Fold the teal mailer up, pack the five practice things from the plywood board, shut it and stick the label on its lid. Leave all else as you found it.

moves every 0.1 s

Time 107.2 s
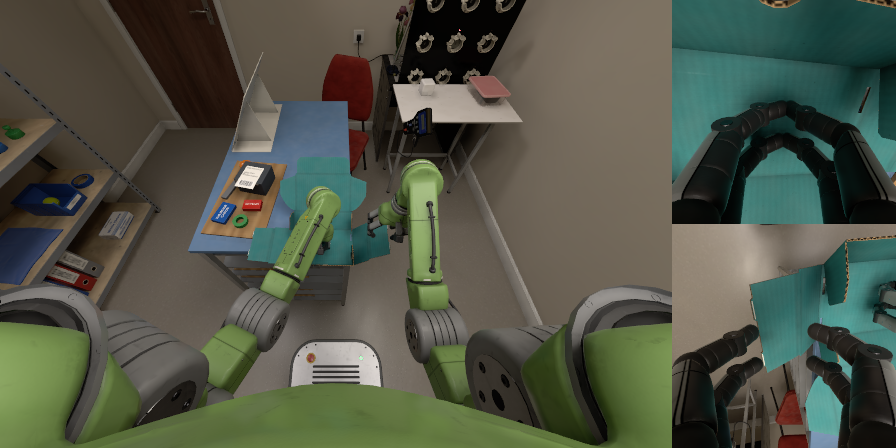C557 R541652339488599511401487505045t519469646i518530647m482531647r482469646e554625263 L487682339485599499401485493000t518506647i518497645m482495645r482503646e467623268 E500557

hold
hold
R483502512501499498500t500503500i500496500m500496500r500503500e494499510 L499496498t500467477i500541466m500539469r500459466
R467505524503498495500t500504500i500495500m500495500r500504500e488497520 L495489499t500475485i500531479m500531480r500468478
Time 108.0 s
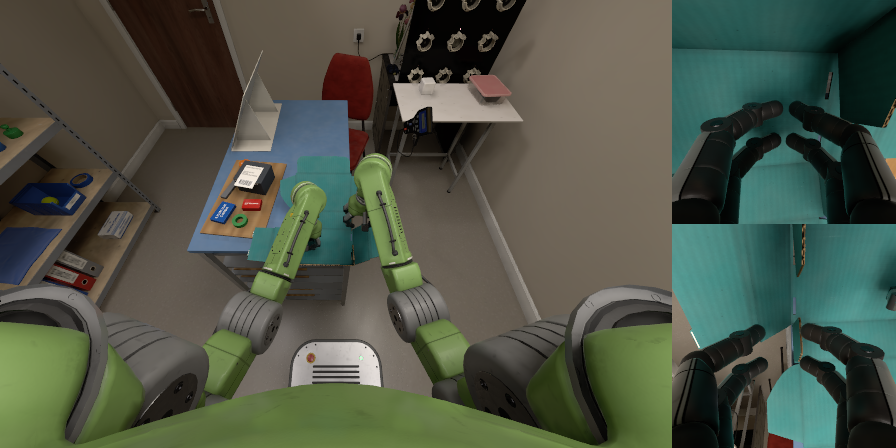C557 R523659351498599516400498501031t519476646i518523647m482523647r482475646e547623272 L478679340486599500401486501008t518513646i518489646m482488646r482512646e464622266 E500557

R483534506502499497500t500502500i500496499m500496499 L498512499m500495501r500505501
R490536502502500499500t500508498i500487496m500487496r500511497 L501511499
R496534500502500500500t500501500i500497499m500497499r500502500 L501507499
R498529500i500503501m500503501r500499501 Li500496502
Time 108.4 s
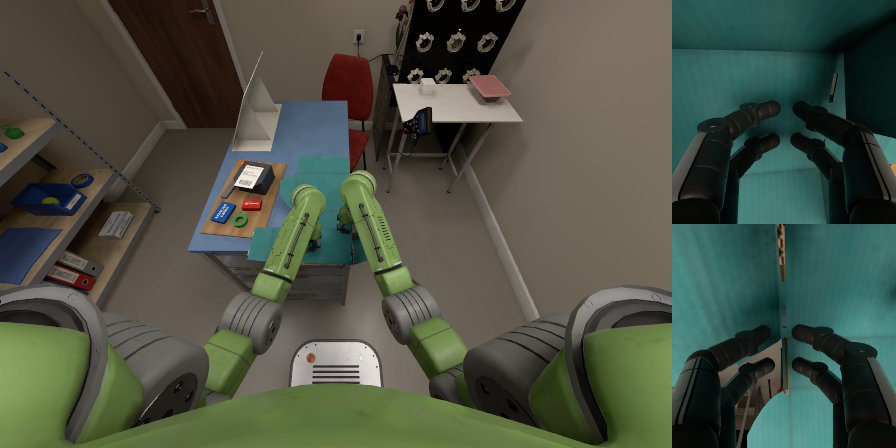C557 R519673353500599517400500501019t519481646i518516645m482516645r482482645e544628273 L478682341486599501401486501010t518515647i518489645m482489645r482515647e464624267 E500557

R499518500 L499506498m500495502
R499507499 Li500494503m500494503
Li500493503m500493503
Rt500502500i500498500m500498500r500503500 Li500492504
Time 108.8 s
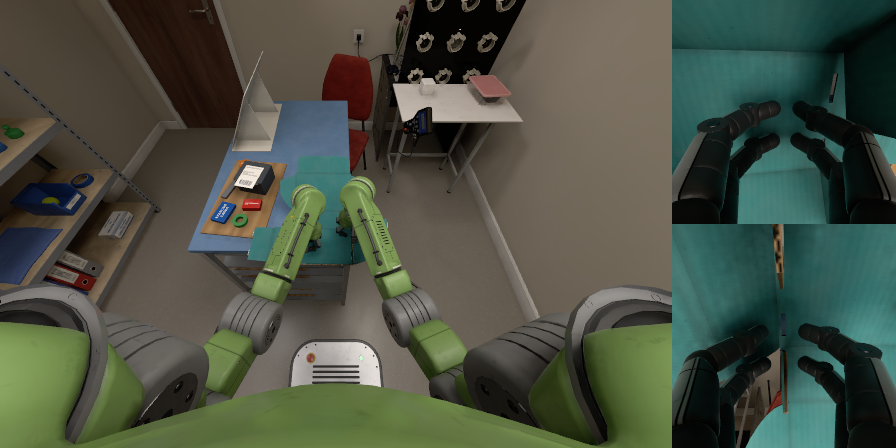C557 R519676353500598517400500500027t519479646i518522646m482522646r482478647e545629272 L478681341487599501401487501010t518515647i518489645m482489645r482515647e464624267 E500557

R500500500t500504500i500495500m500495500r500505500 Lm500492503
Li500491504m500491504
Rt500504500i500495500m500495500r500505500 Li500490504m500491504
Rt500504500i500495500m500495500r500505500 Lm500490504
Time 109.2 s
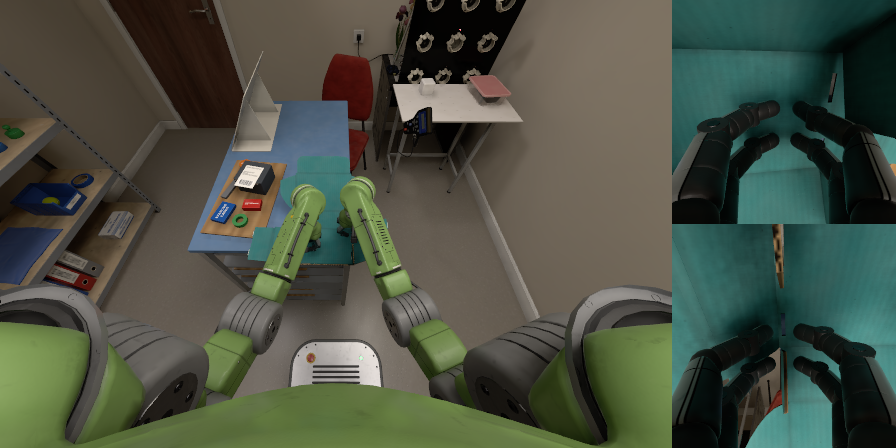C557 R519676353500598518400500501017t519483646i518516646m482516647r482484647e545629272 L478681341486599501401486501011t518515647i518488645m482488646r482515647e464624267 E500557

Rt500504500i500495500m500495500r500505500 Li500489504m500490504
Rt500504500i500495500m500495500r500505500 Li500489504m500489504
Rt500504500i500495500m500495500r500505500 Li500488505
Rt500504500i500495500m500495500r500505500 Lm500488504
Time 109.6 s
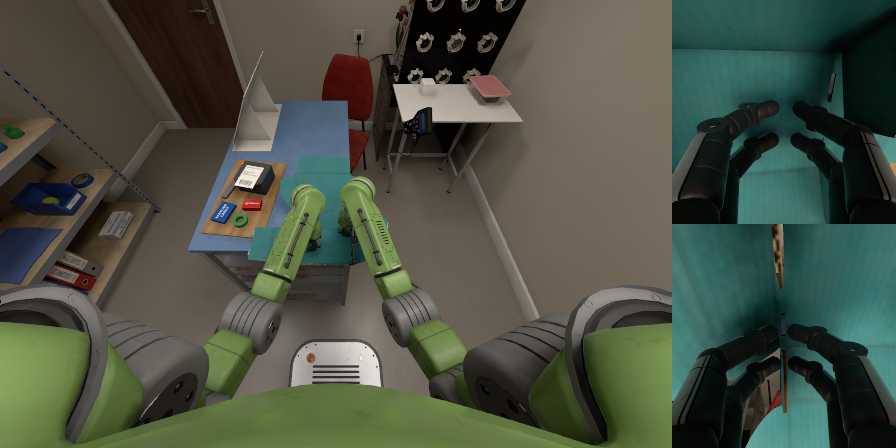C557 R519676353500598518400500501006t519489646i518511647m482511647r482489647e545629272 L478681341486599501401486501012t518515647i518487646m482487646r482515647e464624267 E500557

Rt500504501i500495500m500495500r500505500 Li500487505
Rt500504501i500495500m500495500r500505500 Lm500488504
Rt500504500i500496500m500495500r500501500 Li500487505m500487504
Rt500502499i500498499m500497498r500504498 Li500486505
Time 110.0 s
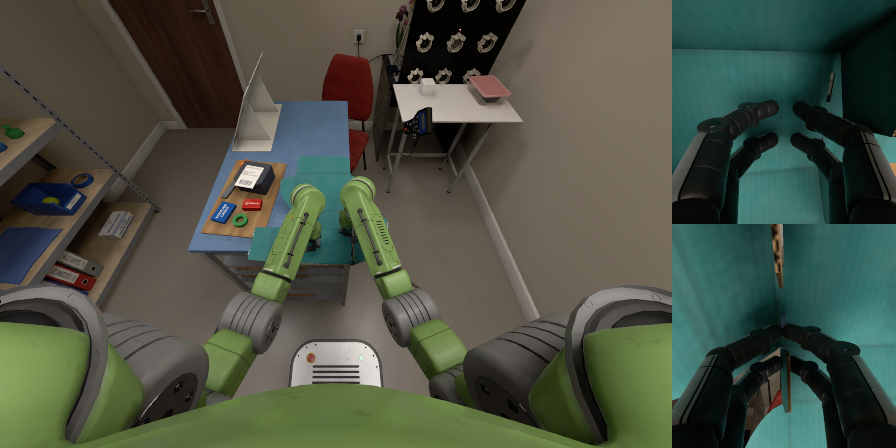C557 R519676353500598518400500501000t519493647i518506647m482508648r482491648e545629272 L477681341486599501401486501012t518515647i518487646m482487646r482515647e464624267 E500557

Rt500506496i500490495m500489494r500512494 Li500486504m500487503
Rt500512493i500481490m500481489r500521489 Lm500487503
Rt500513493i500481489m500480489r500522488 Li500485504m500486503
Rt500506498i500491496m500490496r500512495
Rt500501500i500498499m500495499r500506498
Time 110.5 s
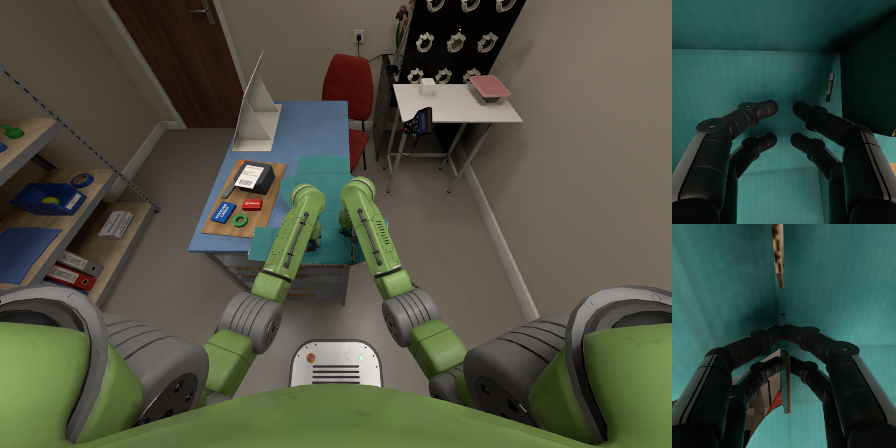C557 R519676353500598517400500501000t519494646i518504646m482507646r482493646e545629272 L477681341486599501401486501013t518515647i518486646m482485646r482515647e464623267 E500557

Rt500500499i500499499m500495498 Li500485505m500487504
Rr500506498 Li500484505
R501500501
hold
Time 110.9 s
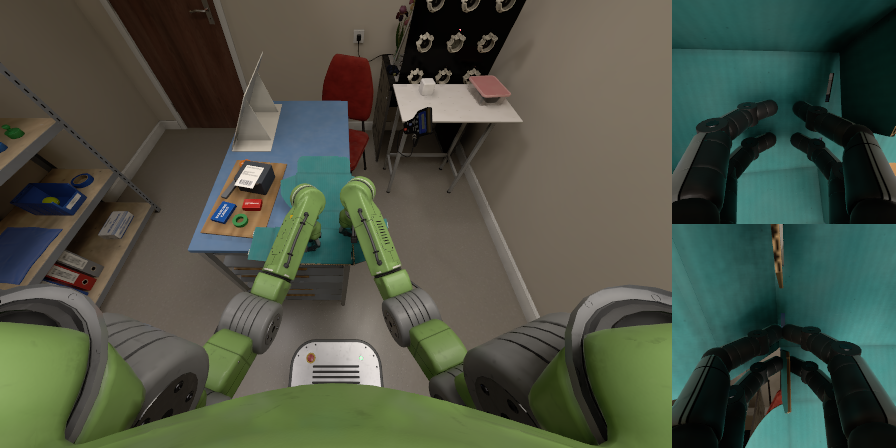C557 R519676354500598518400500501000t519492645i518505646m482507647r482492647e545629272 L477681341486599501401486501013t518515647i518486646m482485646r482515647e464624267 E500557

L502508498
Rt500502500 Li500484504
Li500483504
R500500499m500495498
R500500496t500502499i500497499
R500501494
